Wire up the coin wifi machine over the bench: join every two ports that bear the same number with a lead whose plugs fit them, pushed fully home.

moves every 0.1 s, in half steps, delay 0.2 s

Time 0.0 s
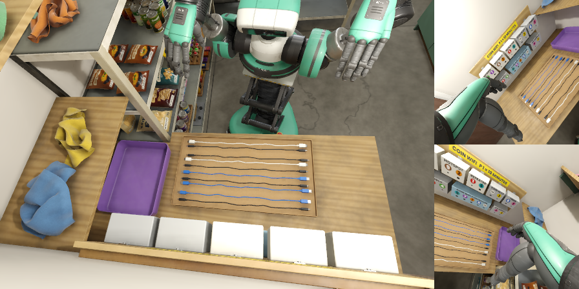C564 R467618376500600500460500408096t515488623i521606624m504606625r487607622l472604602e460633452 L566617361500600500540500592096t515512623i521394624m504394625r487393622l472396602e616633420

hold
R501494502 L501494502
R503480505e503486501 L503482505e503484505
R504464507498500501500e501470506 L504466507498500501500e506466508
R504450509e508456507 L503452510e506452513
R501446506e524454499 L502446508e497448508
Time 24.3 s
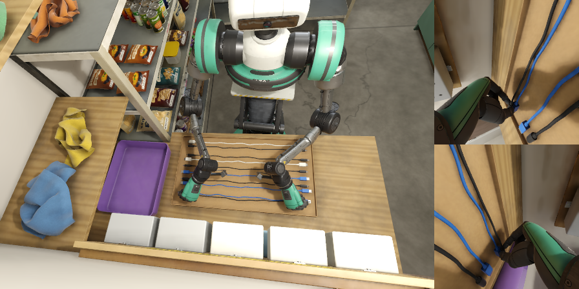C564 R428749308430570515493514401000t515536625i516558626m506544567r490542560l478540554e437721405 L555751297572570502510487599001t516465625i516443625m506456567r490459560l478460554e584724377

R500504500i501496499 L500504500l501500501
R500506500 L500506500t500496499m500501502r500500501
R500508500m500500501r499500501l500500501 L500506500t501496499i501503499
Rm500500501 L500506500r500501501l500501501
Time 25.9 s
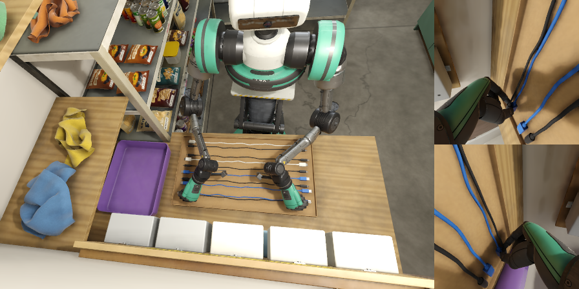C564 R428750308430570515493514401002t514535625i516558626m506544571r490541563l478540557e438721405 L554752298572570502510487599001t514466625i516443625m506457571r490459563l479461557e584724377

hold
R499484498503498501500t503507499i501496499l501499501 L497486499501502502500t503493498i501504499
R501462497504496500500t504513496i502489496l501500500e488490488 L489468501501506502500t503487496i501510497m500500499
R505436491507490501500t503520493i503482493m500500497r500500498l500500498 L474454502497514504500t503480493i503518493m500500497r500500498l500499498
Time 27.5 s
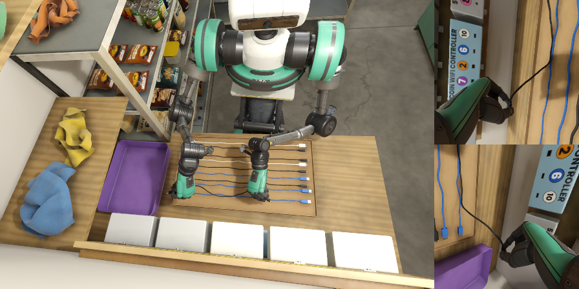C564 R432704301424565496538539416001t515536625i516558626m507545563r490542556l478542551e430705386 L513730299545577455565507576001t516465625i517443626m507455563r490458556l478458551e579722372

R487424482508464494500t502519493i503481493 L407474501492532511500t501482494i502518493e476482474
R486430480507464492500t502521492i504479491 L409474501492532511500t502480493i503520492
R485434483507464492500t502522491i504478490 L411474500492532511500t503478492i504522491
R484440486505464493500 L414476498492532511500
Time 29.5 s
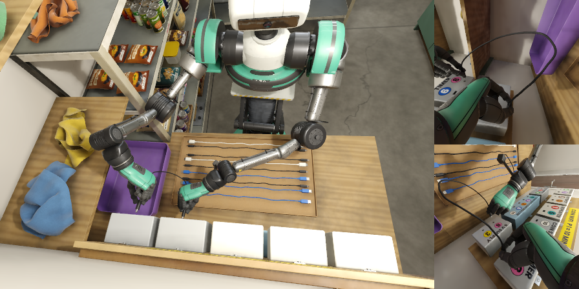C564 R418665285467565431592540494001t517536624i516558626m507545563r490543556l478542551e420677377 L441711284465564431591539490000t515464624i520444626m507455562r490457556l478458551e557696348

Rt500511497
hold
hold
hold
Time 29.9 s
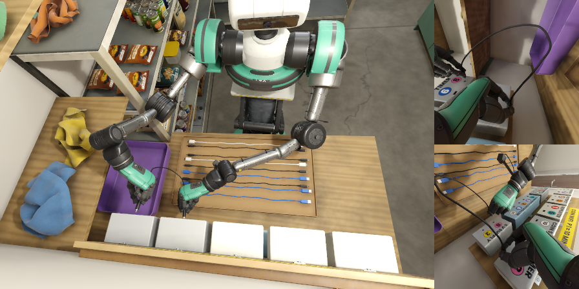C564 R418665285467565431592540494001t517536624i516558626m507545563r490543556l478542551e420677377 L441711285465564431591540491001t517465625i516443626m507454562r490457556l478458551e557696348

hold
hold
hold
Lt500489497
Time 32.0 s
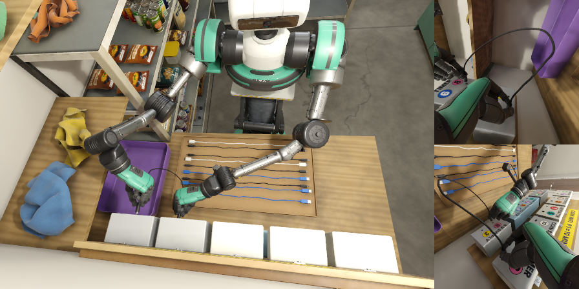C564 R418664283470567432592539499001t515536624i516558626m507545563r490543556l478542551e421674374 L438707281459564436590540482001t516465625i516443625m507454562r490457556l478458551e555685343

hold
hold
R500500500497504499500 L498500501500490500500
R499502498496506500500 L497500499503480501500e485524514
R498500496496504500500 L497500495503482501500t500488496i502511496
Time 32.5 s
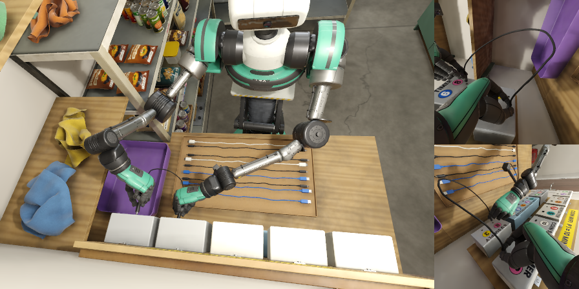C564 R418664283470567432592539499001t515536624i516558626m507545563r490543556l478542551e421674374 L438707281459564435590540482001t516465624i516443625m507454562r490457556l478458551e556685343

R499498494 L500498491t500489497i502510497e493494499
R501498493 L500500491e498482492
R502500490 L501500488e500480491
R500502491 L501502488e499484494
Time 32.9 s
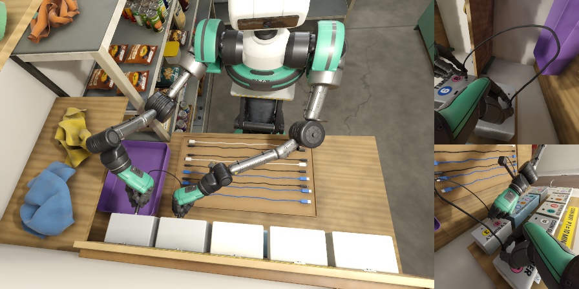C564 R417665282469566431592539495001t515536624i516558626m507545563r490543556l478542551e421675375 L438707281465565432591540492001t515465624i516443626m507454562r490457556l478458551e553688344

R500500491 L502500486t501488496i501512496e499484494
R500502491t500513496i502487495 Lt501486495i502514495e500488496
Rt500515495i502485494 Lt501484495i502515494
Rt500517494i503483493 Lt501482494i503518493
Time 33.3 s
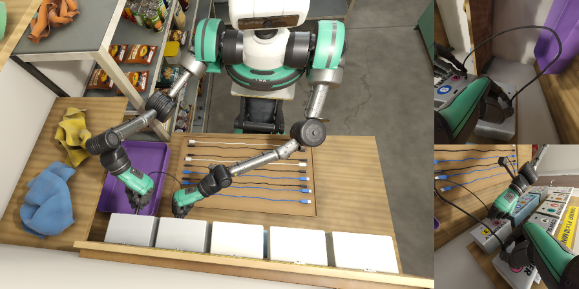C564 R417664281469565431592539495000t516536624i516558626m507545563r490543556l478542551e422674374 L438707279465565432591540491001t516465625i517443626m507454562r490457556l478458551e553684343

Rt500519493i503481492 Lt501480493i503520492
Rt501521492i504479491 Lt501478491i503521490
Rt501522492
Li499521490
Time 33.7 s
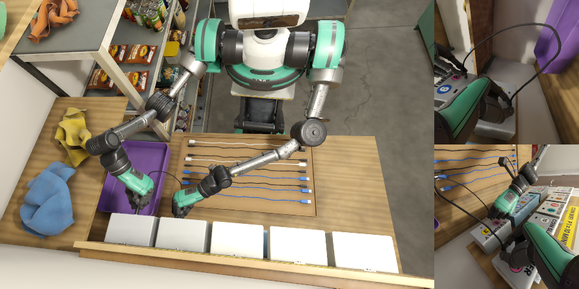C564 R417665281469565431592539495000t515536624i516557625m507545563r490543556l478542551e422674374 L438707279465565432591540492000t516464624i518444626m507454562r490457556l478458551e553684343

hold
R499502494
Lt503479492
hold
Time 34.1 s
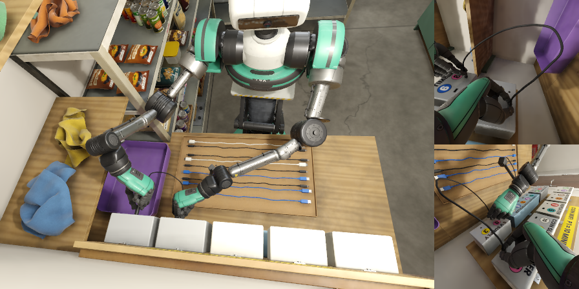C564 R418665281468565431592539495000t515536624i516557625m507545563r490543556l478542551e422674374 L438707278465565432591540492000t516464624i519444626m507454562r490457556l478458551e553684343

hold
hold
L501502493
Le500490496
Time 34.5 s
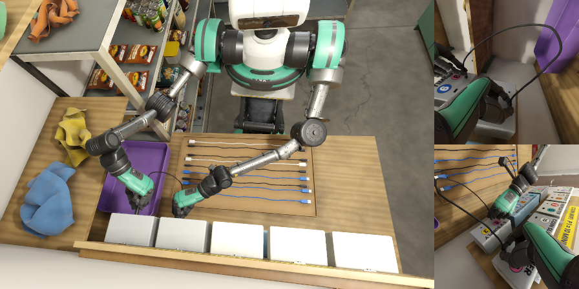C564 R417665281469565431592539495000t515536624i516557625m507545563r490543556l478542551e422674374 L438707278465565432591540492000t516464624i519444626m507454562r490457556l478458551e553684343

hold
hold
L501500493
Rt501526489i504475488 Lt504475490i502525488
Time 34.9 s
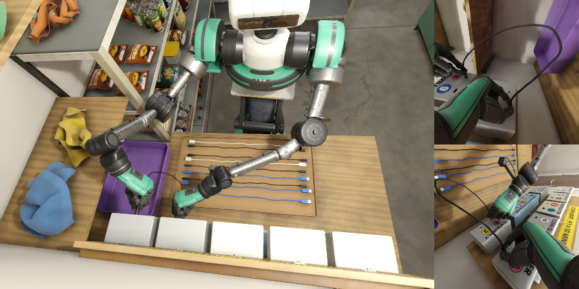C564 R417665281469565431592539495000t515536624i516557625m507545563r490543556l478542551e422674374 L438707278465565432591540492000t516464624i519444626m507454562r490457556l478458551e553683342

R501502493t502532485i506469484 Lt505468485i504531483
R499502489t503533484i506468483 L502502490t505467484i504532482
R501504484 L501504484
R501504479 L504504476i506531483
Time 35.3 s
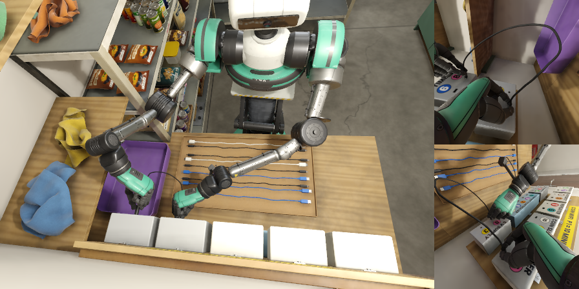C564 R417665281468565431592539495000t515537624i517557625m507545563r490543556l478542551e422674374 L438707278465565432591540492000t516464624i517444625m507454562r490457556l478458551e553683342

R501506475 L505506473e495474494
R500508473 L506508468
R499508476
L507508474
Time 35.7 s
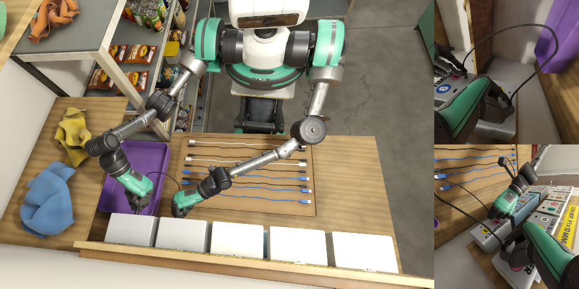C564 R417665280469566431592539495000t515537624i516557625m507545563r490543556l478542551e423672373 L437707278464565432591541491000t518463624i516444625m507454562r490457556l478458551e552680342

R501506493 L505506491t500468485
R501504502 L503504501
R501502502 L503502501
hold
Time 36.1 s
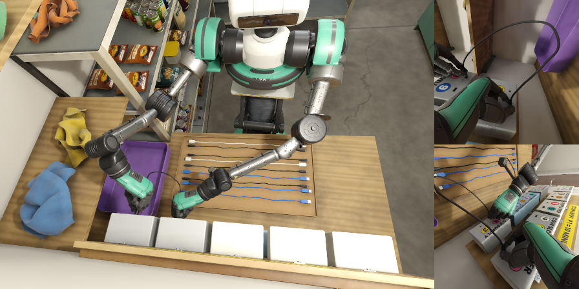C564 R417665279468565431592539495000t515537624i516557625m507545563r490543556l478542551e423672373 L438707277464564432591541491000t519463624i516444625m507454562r490457556l478458551e552679341

L504500498
hold
Rt503529487i506471486
Rt502525489i505475488r500500499
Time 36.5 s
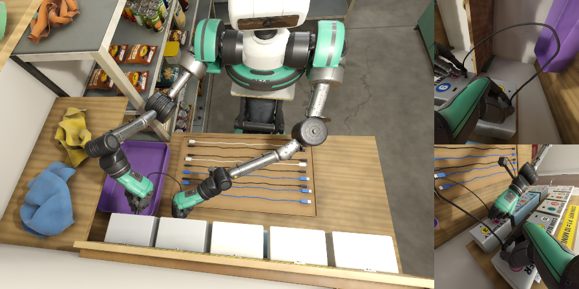C564 R417665279469565431592539495000t515537624i516557625m507545563r490543556l478542551e422673373 L438707277465565432591540492000t517464624i516444625m507454562r490457556l478458551e553680341

Rt503528487i506472486
Rt502525490i505476489 L502500499t501474489i505526487
Rt501510497i502490497r500501500 Lt501490497i502511497
R500498500t500499500i500501500r500500501 Lt500501500i500499500
Rt500499500 L500498500t500501500
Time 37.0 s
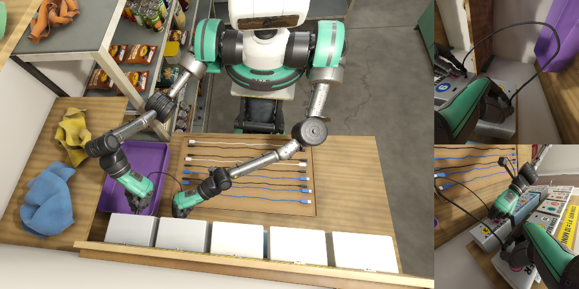C564 R417665279469565431592539495000t515537624i516557625m507545563r490543556l478542551e422673373 L438707277465565432591540492000t517464624i516444625m507454562r490457556l478458551e553680342

Rt500499500i499502500 Lt500501499i499499499
R501498502t500498500i500502500 L499498503t500502499i499499499
Rt500495500i499505500m500500501l500500501 L500498504t500504500i499496500m500500501r500501501l500500501
R502496504t500490499i499510499m500498504r500498504l500498504 L501496506t499510500i499489500m500501505r500502503l501502503
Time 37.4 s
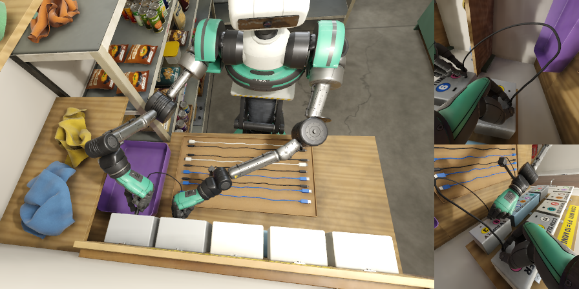C564 R417665279469566431592539495003t515534625i516559626m507545563r490543556l478542551e422673373 L438707277465565432591540492003t517466624i516441626m507454562r490457556l478458551e553680342

R503492505t500492500i499508500m500497506r500499504l500499503 L505492506t499508500i500491500m500502507r500501503l501503504
R503486514m500499505r500497505l501498505 L516488510t499505500m500501508r500501506l500501504
R504480522500504500500i500501500m500500503r500499505l500500503 L531484518500498500500i500499500m500500504r500501505l500500502
R517480530499512498500m500500502r500499505l500500503 L553484530497492504500m499499503r500500504l500500502
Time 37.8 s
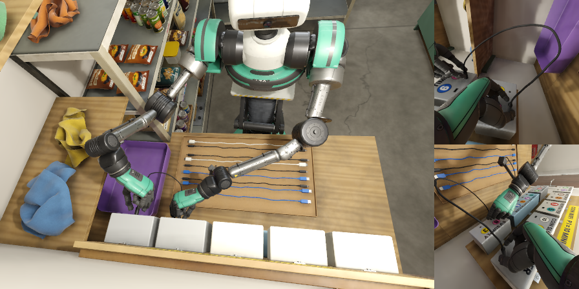C564 R418664280469566431592539495014t514526624i515568625m507543566r490541560l478540554e422673374 L438706278465565432591540492015t516474624i515433625m507456567r490459559l478460554e554681341

R533484535501522497500m500500502l500500502 L571488536496484506500m499500502r500500502
R550498529500530496500m500500502 L579502532495478509500r500500502l500500502
R559512520500536496500m500500502r500500501 L578516526494472510500m500500502l501500502
R559530511499538494500t501501500m500500502l501500501 L574528519495468509500m500500502r500500502
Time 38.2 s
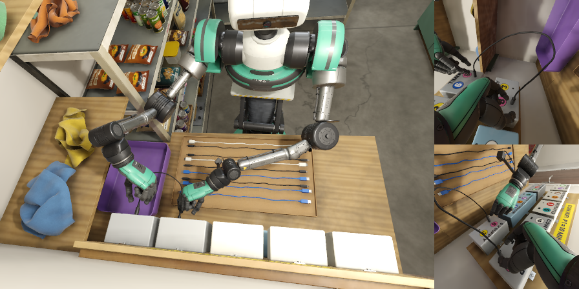C564 R421660286464566434592538488016t514525625i515569625m507543570r490540565l478540558e421676375 L448704284468563430591542496017t516475624i515431625m506456572r490459564l478460557e566690342

R557540507499540494500m500500502 L572534514497466508500
R553552507496540493500m500500502 L574538515497466504500l500500501e532560551
R547562510496540493500l500499501 L580540516500464500500e531550549
R540576514495538494500m499501502 L586542515504462498500r500501500e529542546
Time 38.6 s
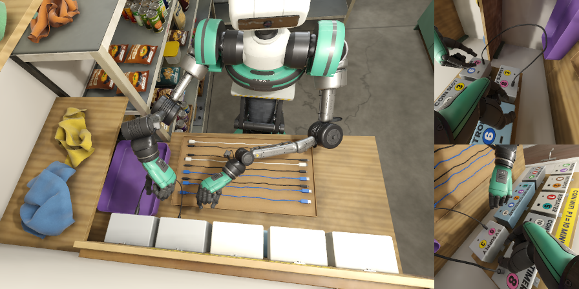C564 R432666290450567446586534463016t515525625i515569625m507543572r490540566l479540559e424684376 L464708288479559422586549514017t515475624i515431625m506456574r490459566l479460558e575707353

R535586516493536495500 L588542516508460494500
R526596521491534495500 L590542516511460490500
R520600522490532498500t500503500i500498500 L588540516513462489500t500499500i500502500
R515606526490530498500t500504499i500497499 L589540514513464489500t500498500
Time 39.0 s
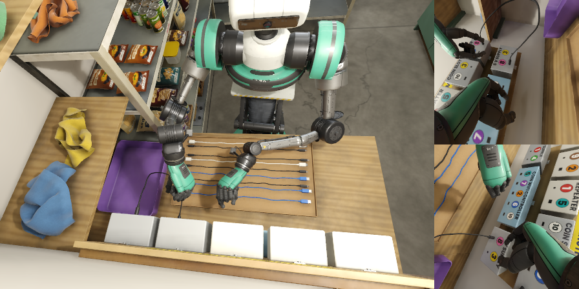C564 R441682293440568459574528439016t515525625i515569625m506543574r490540566l479539560e427696381 L483716291501561421580547537017t516475624i515431625m506456574r490460566l478460559e582716362

R513608531488530499500t501514497i502487497m500500498r500500498l500501498e514564564 L589540512513464489500t500488497i501512497m500500499r500499498l501500499
R511608535487530500500t500501500i500497500m501500500r499500500l500501500 L588538510513464489500t500497500i500503500m500500501r500499500l501501500
R507608537487528502500t501509497i501491498m500500499r500500499l500500499 L587538508515466490500t500491498i501509498m500500499r500500499e520506517
R503606537487530502500t499495501i499504501m500500501r500500501l500500501 L589538507515466490500t499505502i499496502m500500501r500500501e521504514
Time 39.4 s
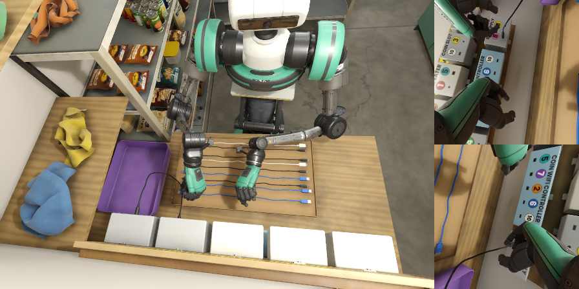C564 R444704298432567469558522421009t515531624i516565624m506543574r490540566l479539559e429709393 L503724295525566430570538561011t516472624i516435625m506456574r490460566l478460559e587720369

R498602537487532502500i499503501 L591538504515464490500t500497500i500504499m500500499e519504515
R489594532487532500500 L589536505517464489500t500504501i499495501m500500501
R479580526488532499500t500497501 L587536504517464489500
R470562517489534496500 L581536502517464489500
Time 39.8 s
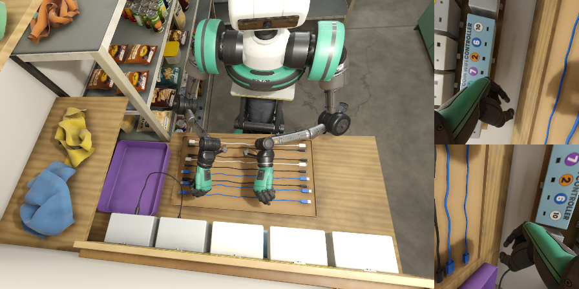C564 R444726306426564478539514409006t515532623i516563625m506543574r490540566l478539559e432719407 L523732297545571445554527580007t515469624i516438625m506456574r490460566l479461559e592721373

R462546508490536494500 L578532499517464489500
R453532501491536491500 L575532498520464490500
R451522495492534488500 L572534500520466490500
R456520493495528489500 L556534501514472493500
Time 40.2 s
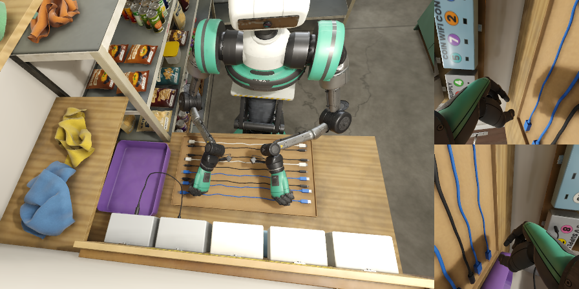C564 R438741311424565492515505401010t515529624i515565625m506543574r490540566l478539560e436723413 L542739298562572468533513594010t515471624i515436625m506456575r490460566l479461559e594722376

R467518492496520493500 L538532499511480495500
R482512495 L520520499
hold
R501500502500500500500 L501500502500500500500
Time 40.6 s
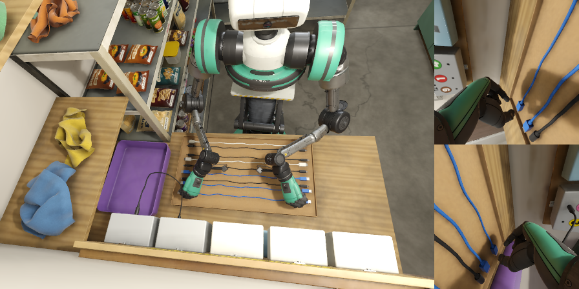C564 R429746310429571504494501400010t515529624i515565625m506543574r490540566l478539560e439724411 L554747299570571490513501599010t515471624i515435625m506456575r490460566l479461559e593722376

hold
hold
hold
R498510501 L500510500
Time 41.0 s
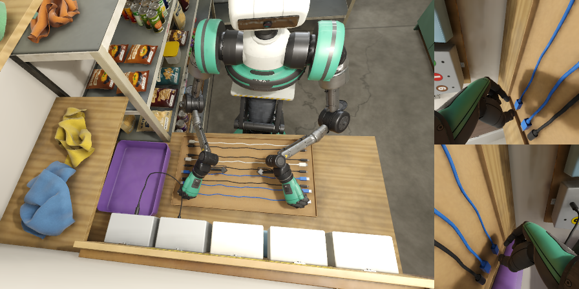C564 R429746310429571505493500400010t515529624i515565625m506543574r490540566l478539560e439724411 L555748299570571492512500599010t515471624i515435625m506456575r490460566l479461559e593723376

R496520502 L500518500500498500500
R498524501 L500524500e502498499
R498522501 L500524500
R500518500 L502518499
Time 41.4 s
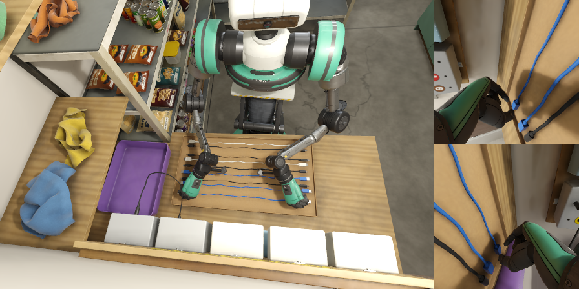C564 R428749310430571505493500400010t515529624i515565625m506543574r490540566l478539560e439724412 L555750299570571492511500599010t515471624i515435625m506456575r490460566l479461559e592723377

R500512500t500504500i500498500 L502514499t500498500i500502500
R500508500t500506500i500495500 L500506500t500496500i500504500
L498504501i500504500
R500502500t500505500i501495500 Lt499496500i500504500
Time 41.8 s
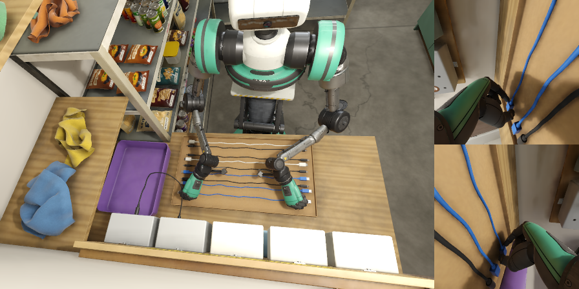C564 R428752310429571505493500400008t515531625i515564625m506543574r490540566l478539560e439724413 L555754299570571492511500599009t515470624i515436625m506456575r490460566l479461559e593723377

R500502500t500501500i500498500 L500502500t500497500i501505500
Rt501508497i502491497m500500499r500500499l501500499 Lt500499500i500501500
Rt502516494i503485494m500500497r500500497l501500497 Lt501494498i501507497m500500499r500500499
R500502500t502520492i503480492 Lt502487496i503514495m500500497r500500497l500500498
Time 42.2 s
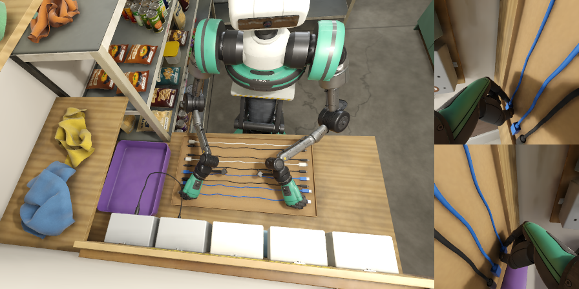C564 R428753310429571505493500400004t515533625i515561626m506543574r490540566l478539560e439724413 L555754299570571492511500599004t515467624i515439626m506456574r490460566l479461559e593723377

Rm500500497r500500497 Lt502481493i503520492
R503498501500500500500m500500497r500500497l501500498 L500498500i503518493m500500497r500500497l501500497
R504484500500498500500m500500497l501500498 L498482501500502500500i503519493m500500497r500500497
R509468500500494500500m500500497r500500497l500500498 L496460502500506500500t502485495i503516494m500500497l501499497
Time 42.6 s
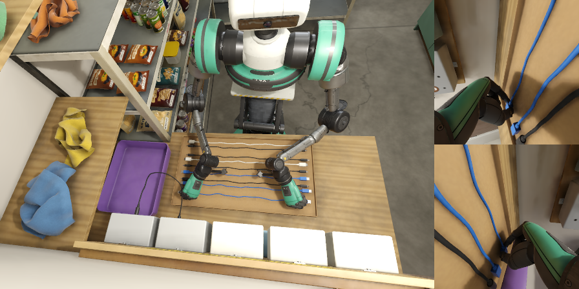C564 R428753310429571505493500400001t515536624i515560625m506544571r490540563l479539557e439724413 L555754299570571492511500599002t515465624i516441625m506456572r490460563l479461557e593723377

R524456499498482501500m500500497r500500497l500500498 L491436500500518500500t501491498i501510497m500500497r500500497
R539454498499472503500 L486422498500528500500t501493498i501508498m500500497r500500497l500500498
R550460497499466503500m500500497r500501497l500501498 L481420498500534500500m500500497l500500498
R556468497498462501500 L478426500500538500500m500500497r500499497l500500498
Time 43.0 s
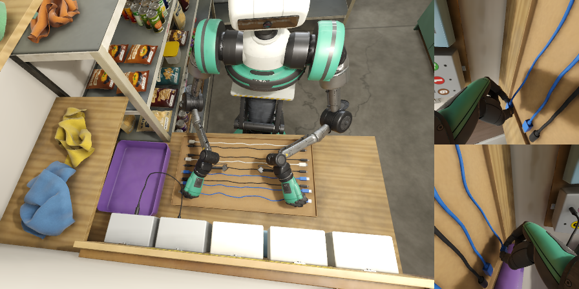C564 R432746309429570498502500400001t515536624i515560625m506544567r490540559l479540554e438724413 L554745299569571486520500598003t515466624i516441625m506456569r490460560l479460554e594722376

R557470494500460500500m500500497l500501498 L475428499500540500500m500500497l500499498
R556466492500460500500 L475426499498538501500
R555460490500462500500m500501498r499501499l500501499 L474424497498538501500m500499497r499499499l500499499
R559456489499462498500 L472422498500538500500l500499499e517476471
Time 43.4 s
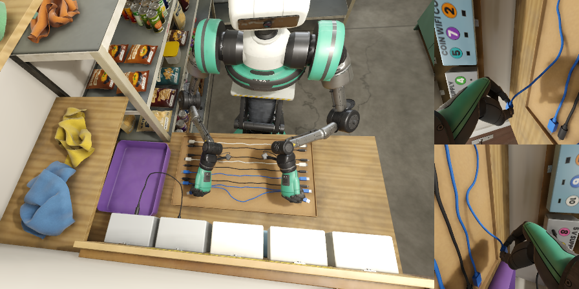C564 R444739308431569478530499405001t515536624i515560625m507544564r490541557l478541552e435723416 L548729298563571467546500589003t515466624i516441626m506456565r491459557l479460552e600719374

R560452486499460498500 L470418497500538500500t501491497i501509497r499499499
R561450483499460498500r500502499 L469416495500540500500t502489496i502511496r500498499l500499500
R561450483501460497500 L470416493500540500500t502487496i502513495
R563452482501460497500 L470416493499540503500t502485495i502514494
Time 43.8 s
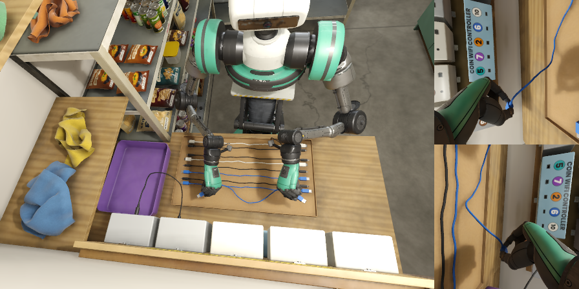C564 R457729305440569459556499417002t515536624i515560625m507545563r490541556l478541551e431720413 L542712296551571451569501572004t515466624i516441626m506455563r490458556l478459551e603714368

R562454481499460498500 L471418490499538503500t502483494i503516494
R560456477499462498500 L472420489498538501500t502481493i503517493
R557458476499462498500 L471424487500540500500
R556460477499460498500 L473428486500540500500
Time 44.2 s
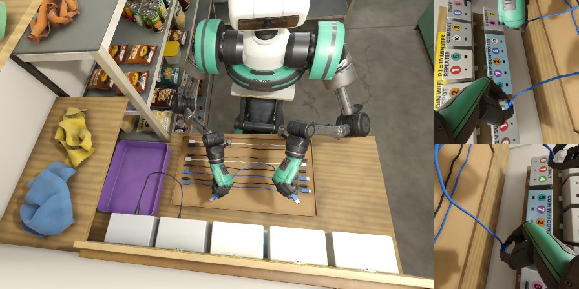C564 R471719300455569443577498437002t515536624i515560625m507545563r490543556l478542551e429717406 L535694294534571438587501549003t515466624i516442625m506455562r490457556l478458551e603708361

R551462477499460498500 L475432486499538503500
R546466475499460498500 L479436484499538503500
R543468474499460498500 L479440481498540501500
R540468469499462498500 L480444477498540501500
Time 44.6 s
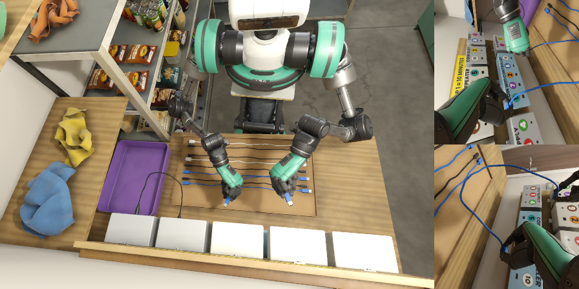C564 R483711295473569433592498461002t515536624i515560625m507545563r490543556l478542551e428712397 L528679290515570431597502523003t515466624i516441625m506455562r490457556l478458551e600701353

R533472454501464497500 L481452462501536502500
R524478441502468499500 L485460447501530502500
R514486442500480500500 L489474445498518501500
R505492455499492498500 L492488457498508501500
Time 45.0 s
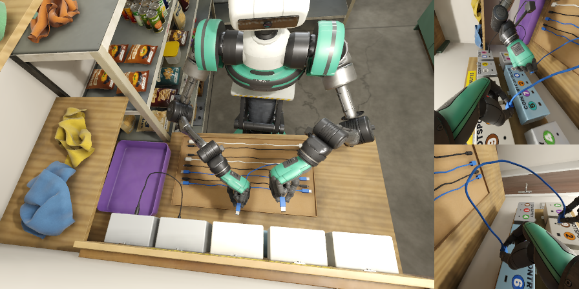C564 R492705286493569428599497487002t515536624i515560625m507545563r490543556l478542551e429705387 L523668284495571429600502495003t515466624i516441625m506455562r490457556l478458551e597694347

R500496478499498498500 L496496478
L499498494t502485495i502515495
Lt502491497i502509497
Lt501493498i501507498
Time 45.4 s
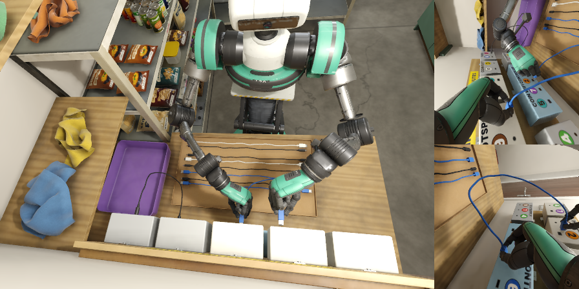C564 R493703278498569428600497494002t515536624i515560625m507545563r490543556l478542551e433701380 L522666276490570429599503489003t515466624i516441625m506455562r490457556l478458551e594689344

R500500500
Lt501492498
hold
hold
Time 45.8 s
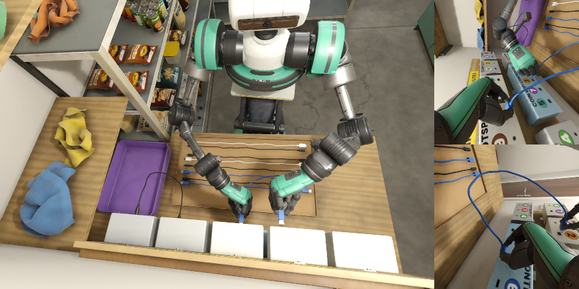C564 R493703278498569428600497494002t515536624i515560625m507545563r490543556l478542551e433701380 L522666276491570429599503489004t515466624i516441625m506455562r490457556l478458551e594689344

hold
R497502499501498497500 L499498498508502503500
R496502496503496496500t502517494 L500498496514504506500
R494502492504496496500 L499498494513504505500
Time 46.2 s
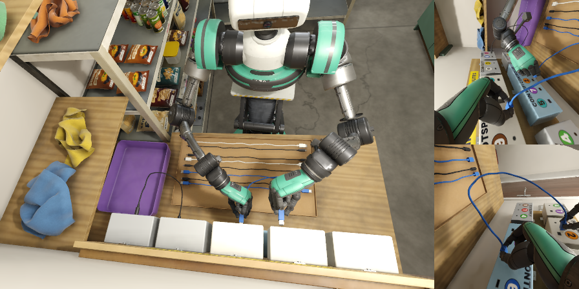C564 R493703279498569428600496494002t515536624i515560625m507545563r490543556l478542551e433701380 L522666276490570430599503489004t515466624i516441625m506455562r490457556l478458551e594689344

R496502493 L499500494508504503500
hold
L500498500
L501498502500500500500
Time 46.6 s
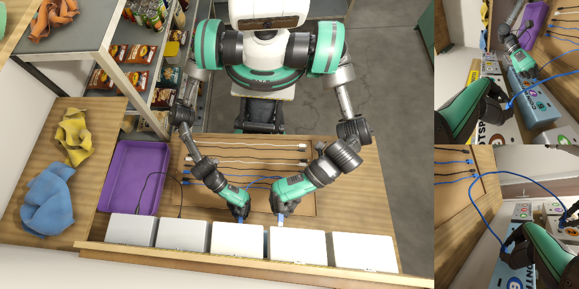C564 R492704277501571429600494496002t515535624i516560625m507545563r490543556l478542551e434701379 L521666275486576436599507487004t515466624i516441625m506455562r490457556l478458551e592688343

hold
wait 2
R500500500500502500500 L499500498500498500500
R499498498500506500500 L499498498500496500500
R500498496 L498498496
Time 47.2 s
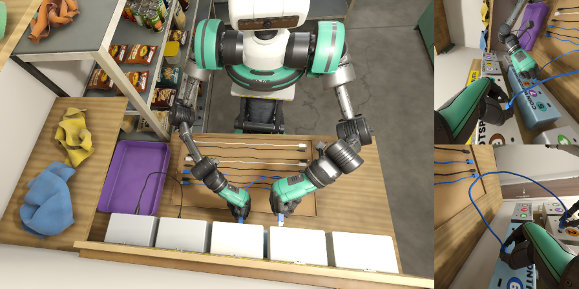C564 R492704277501571429600494496002t515535624i516560625m507545563r490543556l478542551e434701379 L522666275486576436599507487004t515466624i516441625m506455562r490457556l478458551e592688343

R499498494 L498500492499498498500
R498500487 L499502485
R498500483 L500500482
R498500487 L501500488
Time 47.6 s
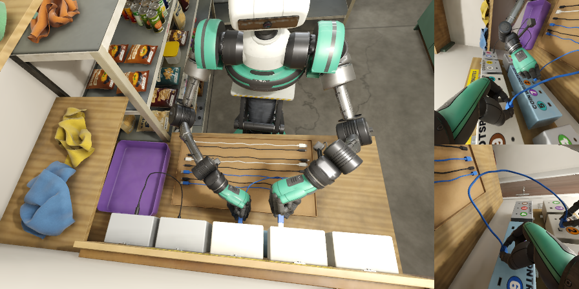C564 R492704276499571429600494493002t515535624i516560625m507545563r490543556l478542551e434701379 L521666274488576436599507489004t515466624i516441625m506455562r490457556l478458551e591687342

L501500493t500491497i501509497
Lt501489497i502511497
Lt501487496i502513496
Lt501485495i503515494
